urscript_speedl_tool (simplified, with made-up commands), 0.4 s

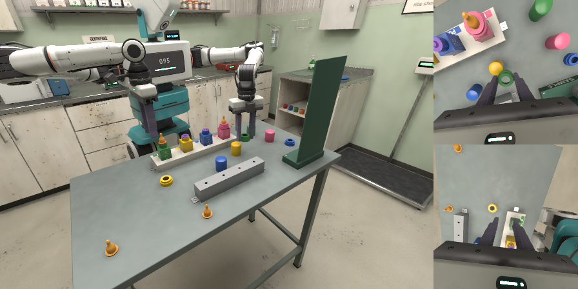R -239 299 638, 0 100 0, -59 0 81, 42. L 107 393 761, 0 100 0, 94 0 33, 45. Base. Camera 485, -2 49 87, 100 3 0

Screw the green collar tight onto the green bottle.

right: speedl(in_tool([0.153, -0.159, 0.076, 0.00, 0.00, 0.00]), a=5)
right: rq_move(172)
left: speedl(in_tool([0.044, -0.200, -0.098, 0.00, -0.01, -0.78]), a=5)
left: rq_move(185)
set_base([0.000, 0.000, 0.000])
